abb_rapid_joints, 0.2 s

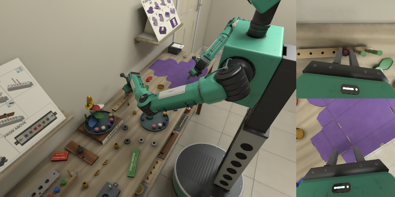R joints 54 71 -106 130 18 -69 -71, 383 -355 80, 38 -18 -91, -43 -90 0, 50. L joints 55 11 -75 59 40 -59 -139, 747 34 48, 41 -9 -91, -21 -98 0, 23. Torso joints 783. Base. Camera 72 889 975, 37 -64 -67, -87 -50 0
T_ROB_R: MoveAbsJ [54.0,70.5,-105.7,130.0,17.9,-69.3,-71.3], vmax, fine, tool0;
T_ROB_R: g_MoveTo 49.9;
T_ROB_L: MoveAbsJ [55.1,10.7,-74.7,58.9,40.2,-59.0,-139.4], vmax, fine, tool0;
T_ROB_L: g_MoveTo 22.7;
Set_torso [783.3];
Set_base [0.0,0.0,0.0];

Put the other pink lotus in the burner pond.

T_ROB_L: MoveAbsJ [56.2,12.0,-74.2,62.4,40.6,-61.7,-138.6], vmax, fine, tool0;
T_ROB_L: g_MoveTo 21.0;
Set_base [0.0,0.1,0.0];
